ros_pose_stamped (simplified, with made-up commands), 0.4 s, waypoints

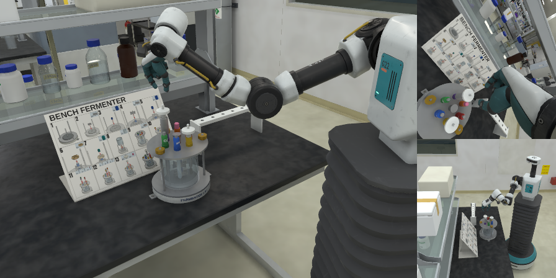R 604 -316 358, -16 -16 -97, 71 -70 0, 20, tips 15 23 124, 15 72 125, 7 43 74, -10 41 66, -21 39 60. Base. Camera 517 725 710, -5 -88 -46, -100 7 -4
pose: {position: {x: 0.6036, y: -0.3157, z: 0.3578}, orientation: {x: 0.916, y: 0.383, z: -0.105, w: 0.045}}
gripper: {position: 0.0199}
thumb: {thumb_x: 0.0147, thumb_y: 0.0227, thumb_z: 0.1242}
index: {index_x: 0.0152, index_y: 0.0716, index_z: 0.1254}
middle: {middle_x: 0.0067, middle_y: 0.0434, middle_z: 0.0742}
ring: {ring_x: -0.0102, ring_y: 0.0405, ring_z: 0.0662}
little: {little_x: -0.0211, little_y: 0.0392, little_z: 0.0599}
base: {forward: 0.0000, left: 0.0000, turn_left: 0.000}

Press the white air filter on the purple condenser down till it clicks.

pose: {position: {x: 0.6036, y: -0.3157, z: 0.3978}, orientation: {x: 0.917, y: 0.383, z: -0.106, w: 0.044}}
gripper: {position: 0.0202}
thumb: {thumb_x: 0.0149, thumb_y: 0.0232, thumb_z: 0.1247}
index: {index_x: 0.0151, index_y: 0.0714, index_z: 0.1253}
middle: {middle_x: 0.0067, middle_y: 0.0435, middle_z: 0.0744}
ring: {ring_x: -0.0103, ring_y: 0.0405, ring_z: 0.0663}
little: {little_x: -0.0216, little_y: 0.0393, little_z: 0.0598}
base: {forward: 0.0000, left: 0.0002, turn_left: 0.000}
